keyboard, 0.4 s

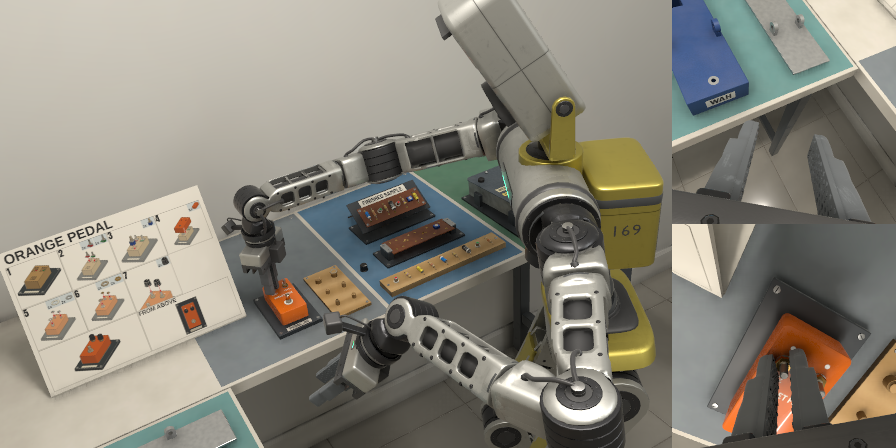R -266 923 1246, 0 100 0, 35 0 94, 11. L -135 821 830, -72 68 14, 20 0 98, 39. Base. Camera 982, -7 53 84, 99 14 0

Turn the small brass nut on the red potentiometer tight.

R> w1 e35 x3
